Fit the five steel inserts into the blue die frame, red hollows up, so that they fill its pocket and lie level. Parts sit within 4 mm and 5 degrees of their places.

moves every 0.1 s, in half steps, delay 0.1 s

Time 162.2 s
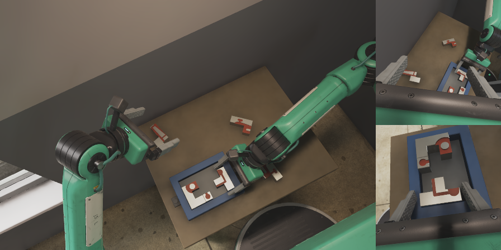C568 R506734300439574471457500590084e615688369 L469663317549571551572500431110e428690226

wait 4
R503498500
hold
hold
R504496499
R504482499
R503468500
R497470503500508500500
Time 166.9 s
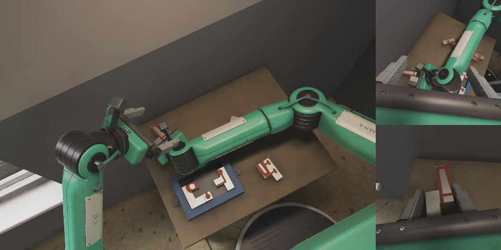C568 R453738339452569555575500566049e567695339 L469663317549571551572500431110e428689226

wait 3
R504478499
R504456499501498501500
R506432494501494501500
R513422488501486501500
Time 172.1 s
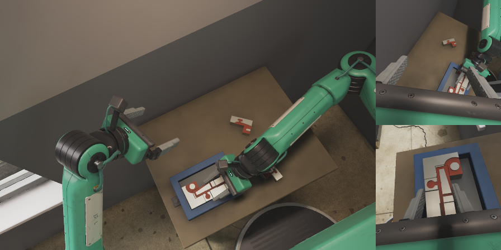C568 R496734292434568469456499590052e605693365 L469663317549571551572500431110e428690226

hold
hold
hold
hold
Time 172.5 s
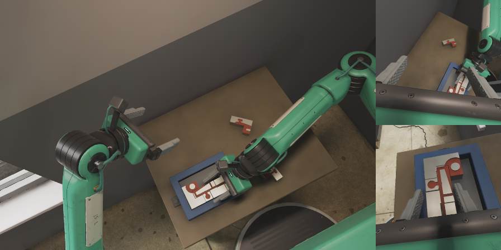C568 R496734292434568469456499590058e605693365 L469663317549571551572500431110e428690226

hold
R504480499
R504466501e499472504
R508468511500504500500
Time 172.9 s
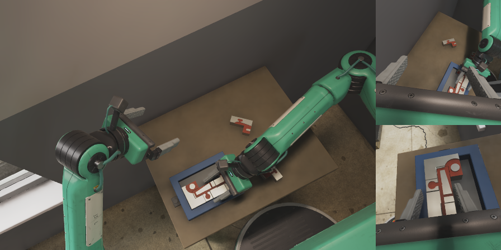C568 R496731292434568468456500590058e605691366 L469663317549571551572500431110e428690226

R515480527500510500483
R530490551500520500500
R540496576500528500500
R551498593500536500500e579506518
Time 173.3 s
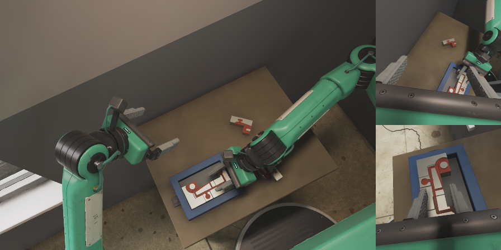C568 R501728302431568477469500595041e614690369 L469663317549571551572500431110e428690226

R553498601501538499500e583502517
R555498603501540499500e582500513
R553500604500540497500
R553498604499540499500
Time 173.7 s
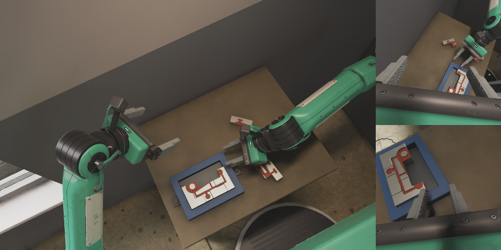C568 R513728323428569498497500600041e632691372 L469663317549571551572500431110e428690226

R553498601500538500500
R552500597501536499500e566500500
R548500587500534497500e554496498
R534502564500524500500e538498496
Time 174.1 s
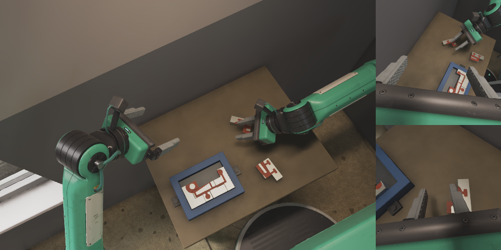C568 R523728344431570516523500597041e646691372 L469663317549571551572500431110e428690226

R520504539500516500500
R511504517
R504500504
hold
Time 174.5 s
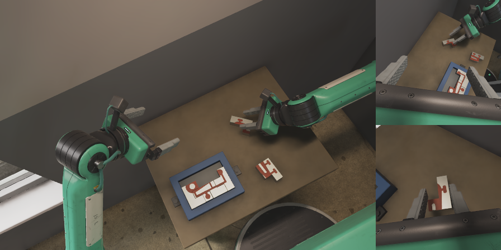C568 R526729349432570521530500596041e649692371 L469663317549571551572500431110e428690226

hold
R499508504
R493518510
R490526513500502500500
R491526511
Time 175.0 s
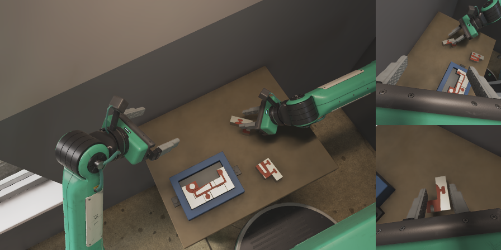C568 R525732351432570521530500595041e648694371 L469663317549571551572500431110e428690226

R496522507
R501516501
R504512499
R503506500
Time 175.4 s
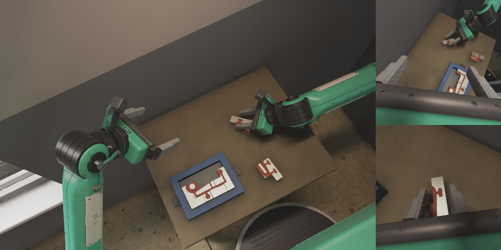C568 R523737352432570521530500595041e648696370 L469663317549571551572500431110e428690226

hold
hold
R501498499500500500472
hold
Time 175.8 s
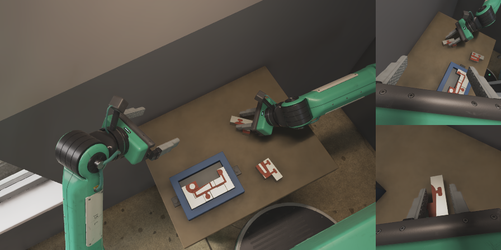C568 R523737352432570522530500595039e648697370 L469663317549571551572500431110e428690226

R503498500
hold
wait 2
R503478500
R501458496e496472507
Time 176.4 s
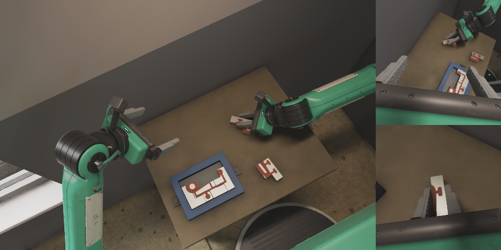C568 R524737352433571521530500595024e648696370 L469663317549571551572500431110e428690226

R492434486501496501500e484458510
R481424469501490501500e473458509
R460436447500480500500e452468508
R442460428500470500500e432476504
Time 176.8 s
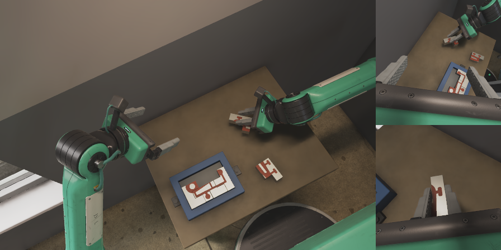C568 R520725348431570519526500597024e642688372 L469663317549571551572500431110e428689226

R428482417500464500500e421486501
R427492412499462501500e414494494
R427494410500460503500e412494490
R430494410501460501500e413490487
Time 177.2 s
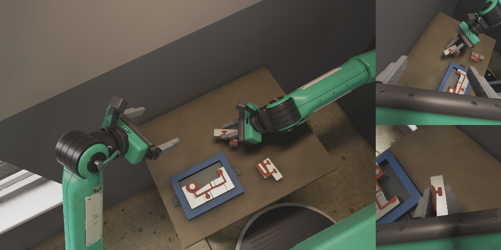C568 R505722331429571500500500600024e624686371 L468663317549571551572500431110e428690226

R428496408500460500500e407490481
R428496411500460500500e407496476
R431496414499462501500e411500471
R436498420500468503500e416506467
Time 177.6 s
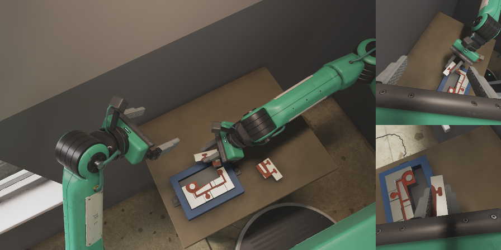C568 R489722313432571480471500596024e605684367 L469663317549571551572500431110e428690226

R452504438500476503500e433508470
R470506460500484500500
R489504483500492500500
hold
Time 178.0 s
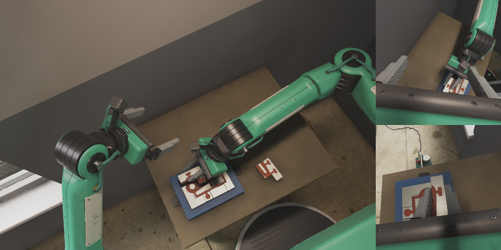C568 R479724301436571469457500590024e595686362 L469663317549571551572500431110e428689226

hold
hold
hold
R504498499
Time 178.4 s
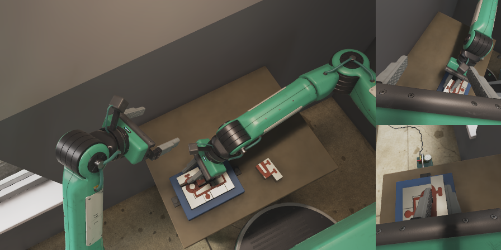C568 R479724301436570469456500590024e595686362 L469663317549571551572500431110e428689226

R504500499
R504502499
R504502499
R504504499
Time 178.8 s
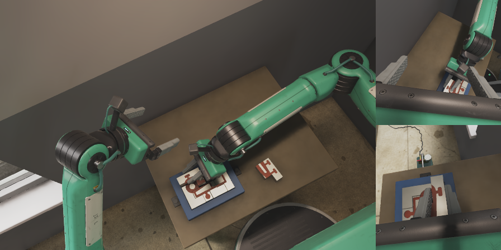C568 R479725301436571469456500590024e595687362 L469663317549571551572500431110e428689226

R504504499
R503506500
R503506500
R504506499
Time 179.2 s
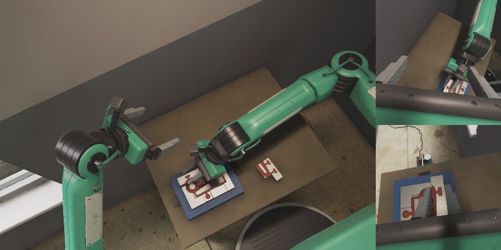C568 R479727301436571469456500590024e595688362 L469663317549571551572500431110e428689226

R504504499
R504504499
R503506500
R503506500
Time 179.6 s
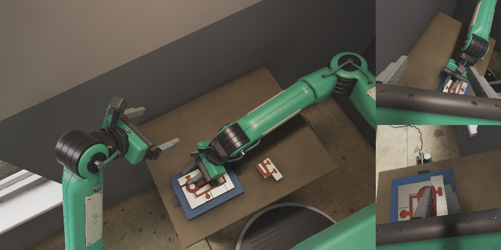C568 R479729301436571469456500590024e595689362 L469663317549571551572500431110e428689226

R503506500
hold
R504498499
hold
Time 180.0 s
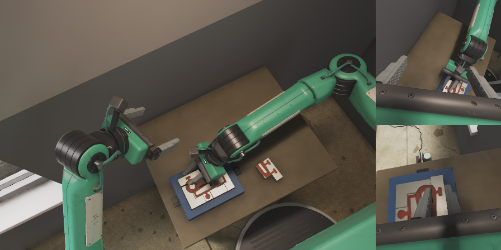C568 R479731301436571469456500590024e595690362 L469663317549571551572500431110e428689226

hold
R501496499499500501510
R501496499499500501509
hold
hold
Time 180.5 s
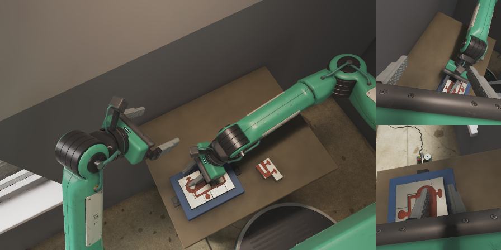C568 R479731301436570469456500590033e596690362 L469663317549571551572500431110e428689226

hold
hold
R504498499
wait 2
R503484500
R503472500501502501500
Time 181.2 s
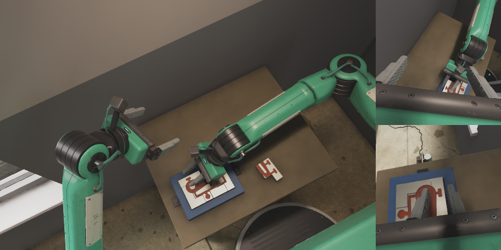C568 R479731301436570469456500590033e596690362 L469663317549571551572500431110e428690226

R507474499501510499500
R514488500501518499533
R524494502501528496500
R537498504501536496500
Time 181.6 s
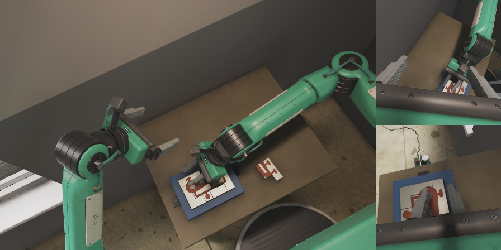C568 R480727301434571475465500594033e596688363 L469663317549571551572500431110e428690226

R549498502501540496500
R562498504501540496500e520504509
R571498507500540494500e520500509
R576498507500540494500e520500509
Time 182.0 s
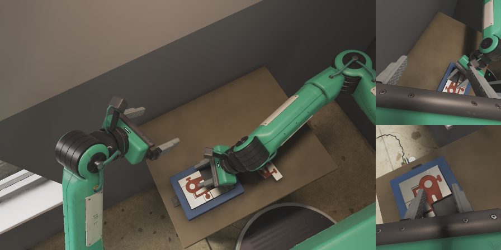C568 R491727302432573495492500600066e600688364 L469663317549571551572500431110e428690226

R578500506500540494500
R579498507500540494500
R581500506499540493500
R581500506499540493500
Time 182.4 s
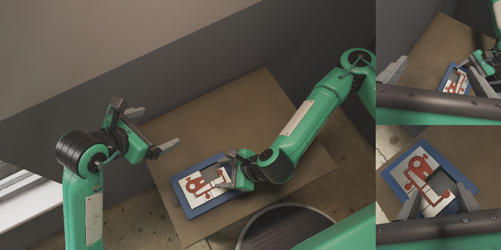C568 R507727304436576514521500598066e603690365 L469663317549571551572500431110e428690226

R581500506497540494500e504502501
R581500506497540494500e503504500
R581500506497540494500e501508499
R581500506497540494500e499490501
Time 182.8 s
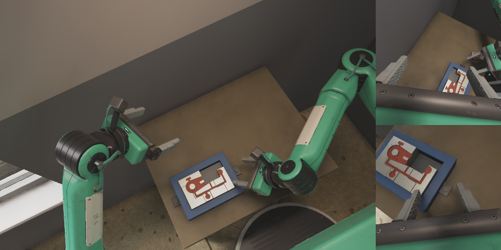C568 R523727305445578530548501588066e604691365 L469663317549571551572500431110e428689226

R578502506496540493500e493462501
R569502506496540493500e487438504
R559502504496542493500e477434497
R548502504497540494500e475436494
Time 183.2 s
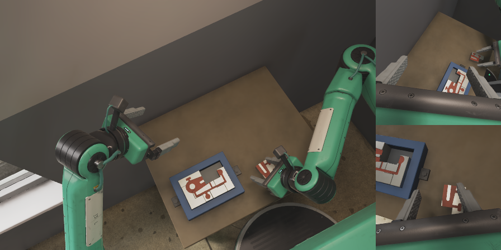C568 R538727306458581541571501570066e602681366 L469663317549571551572500431110e428690226

R532502502496532496500e479440493 Le500500500
R523506500497524497500e485452495
R511502500499514499500e490472496
R506500500
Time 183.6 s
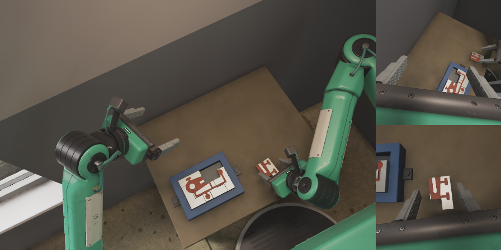C568 R544728307470583547585501553066e598671364 L469663317549571551572500431110e428689225

hold
hold
R500510503e500484497
R494524506e497472497
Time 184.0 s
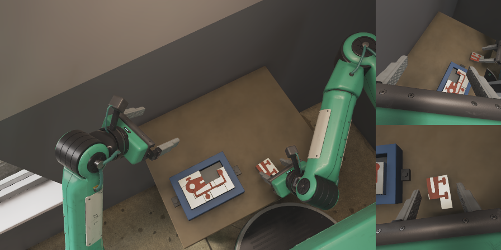C568 R544728307470583548585500553066e597670364 L469663317549571551572500431110e428690226

R493530507e497484497
R494528506499500499500
R499526501
R501520501
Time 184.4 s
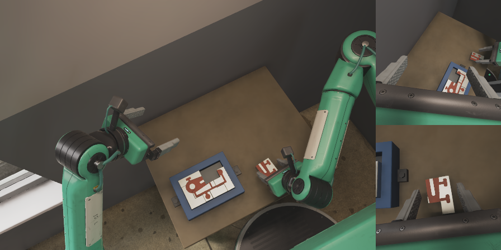C568 R542734309471583547585500552066e597669364 L469663317549571551572500431110e428689226

R501514499
R501508499
hold
hold
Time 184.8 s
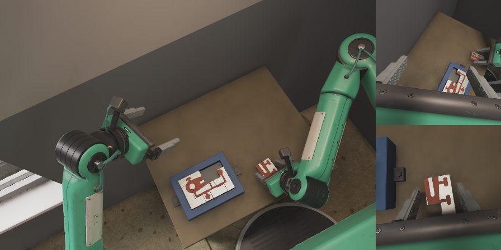C568 R542738309471583547585500552066e596671363 L469663317549571551572500431110e428689226

R504498499500500500472
hold
hold
hold
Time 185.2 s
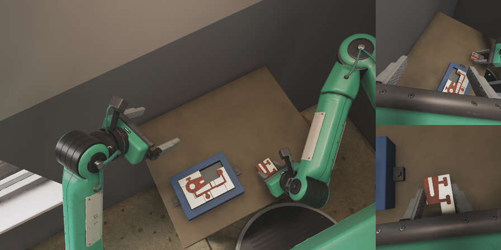C568 R542738309471583547585500552050e596671363 L469663317549571551572500431110e428689226

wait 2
R501478499
R501458499500498500500
R497436500501492501500
R494424497501484501500
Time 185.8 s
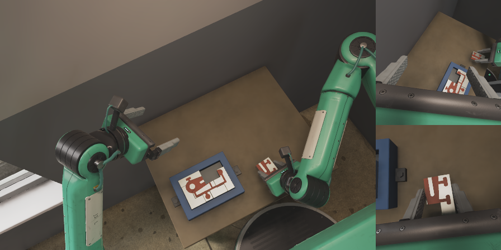C568 R542733309471584546584500553050e598667364 L469663317549571551572500431110e428689226

R486436497501474501500
R477462497501464501500e531468506
R468484498501460501500e530480508
R459492498501460501500
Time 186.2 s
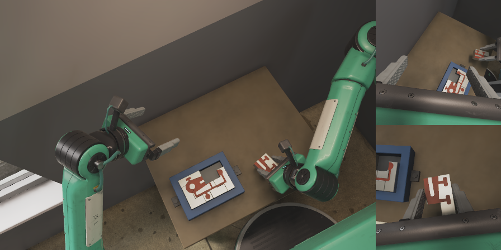C568 R538723308461583540571500570050e604660366 L469663317549571551572500431110e428690226

R455496496500460500500
R451496495500460500500
R448494495501460501500
R446494496501460501500e508500503
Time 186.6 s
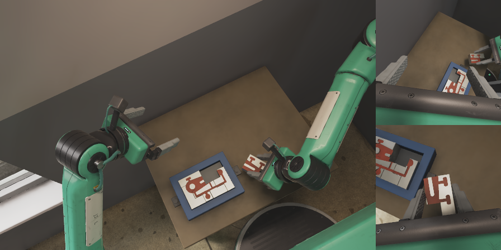C568 R527722308452583526548500588050e607661367 L469663317549571551572500431110e428689226

R449496496501460501500e507498502
R449496496501460501500e503502500
R449494496501458501500e503502500
R448494495500458500500e496502499
